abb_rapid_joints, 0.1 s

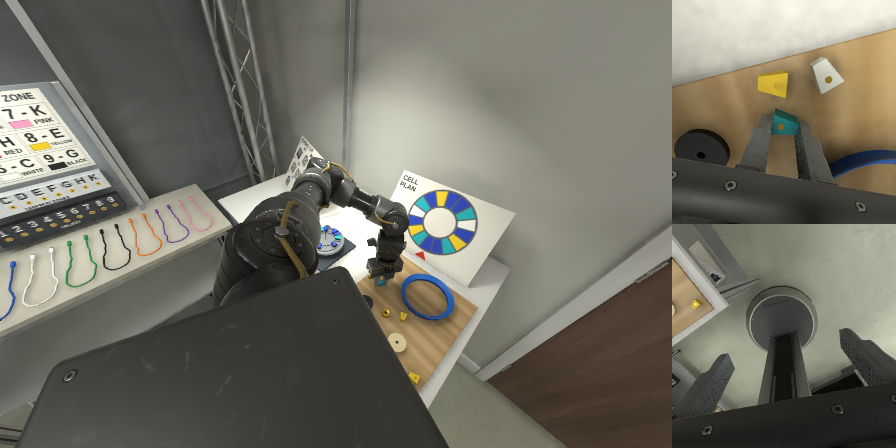R joints 116 11 -89 143 -72 20 -134, 304 -88 332, 0 0 -100, 0 -100 0, 110. L joints 64 62 -93 99 -66 -16 25, 417 450 28, 0 0 -100, 99 -15 0, 24. Torso joints 856. Base. Head 67 41. Camera 83 78 720, 29 69 -66, 92 -39 0
T_ROB_R: MoveAbsJ [116.5,10.6,-88.7,143.4,-72.0,20.1,-133.6], vmax, fine, tool0;
T_ROB_R: g_MoveTo 110.0;
T_ROB_L: MoveAbsJ [63.9,62.4,-92.8,99.4,-66.1,-15.7,25.2], vmax, fine, tool0;
T_ROB_L: g_MoveTo 24.4;
Set_torso [855.6];
Set_base [0.0,0.0,0.0];
Set_head [67.0,41.1];

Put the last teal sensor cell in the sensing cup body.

T_ROB_R: MoveAbsJ [116.5,10.5,-88.7,143.4,-72.0,20.1,-133.5], vmax, fine, tool0;
T_ROB_L: MoveAbsJ [64.1,62.6,-92.7,99.7,-66.3,-15.7,25.3], vmax, fine, tool0;
T_ROB_L: g_MoveTo 17.1;
